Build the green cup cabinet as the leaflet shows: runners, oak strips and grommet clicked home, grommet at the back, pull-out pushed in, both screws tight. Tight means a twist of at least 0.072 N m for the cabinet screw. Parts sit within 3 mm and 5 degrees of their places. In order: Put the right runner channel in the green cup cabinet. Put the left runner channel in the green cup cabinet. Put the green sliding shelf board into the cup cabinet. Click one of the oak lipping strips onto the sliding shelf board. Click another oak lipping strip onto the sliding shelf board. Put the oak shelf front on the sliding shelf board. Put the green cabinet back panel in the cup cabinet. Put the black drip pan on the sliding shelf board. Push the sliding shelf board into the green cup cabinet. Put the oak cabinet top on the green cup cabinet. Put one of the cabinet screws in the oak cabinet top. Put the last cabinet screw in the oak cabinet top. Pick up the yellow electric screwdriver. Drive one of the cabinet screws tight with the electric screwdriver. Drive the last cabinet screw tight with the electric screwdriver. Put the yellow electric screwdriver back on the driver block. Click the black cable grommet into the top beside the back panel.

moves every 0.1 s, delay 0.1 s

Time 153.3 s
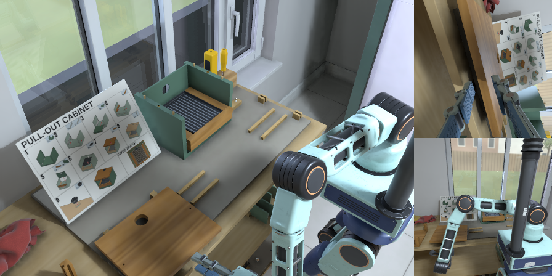C543 R491765408426523563482403515035e547671406

R489508500507503508500
R487508501508503510500
R486506505507502510500
R486504509506500508500
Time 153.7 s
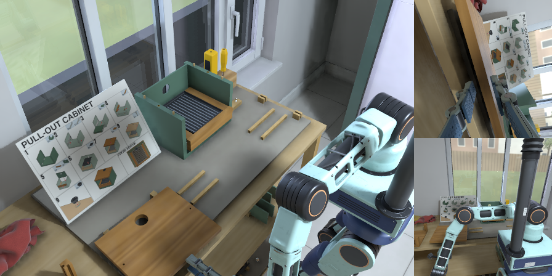C543 R486768409428507569495400506031e550685403

R485502514504499505500
R484500516
R484499515501500501500
R486500513
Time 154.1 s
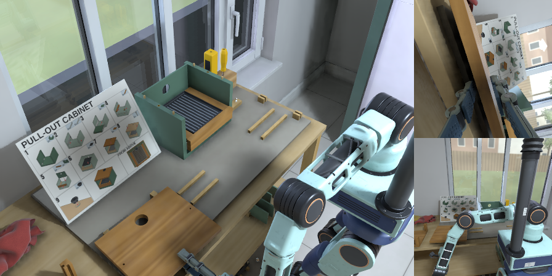C543 R480768414427499569502400501031e550692404

R491501508
R496500504
R499500501
hold
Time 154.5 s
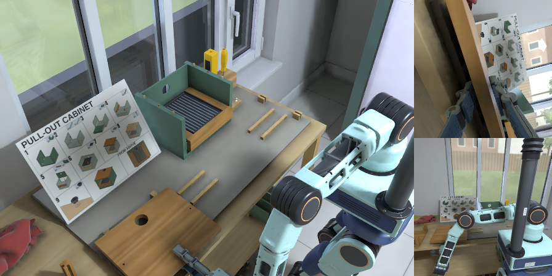C543 R477768417427499569502400500030e548692406

hold
hold
R500501500500500500470
hold
hold
